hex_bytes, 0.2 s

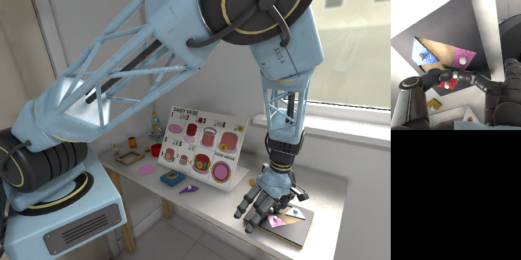R 219 541 556, -6 100 5, -91 -3 -41, 9, tips 0 -19 158, 30 113 166, 0 14 160, -30 113 166. Camera 1326, -2 38 92, 100 6 0

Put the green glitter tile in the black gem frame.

7FB81081E800800800FFF800800800800800800800800800800800800
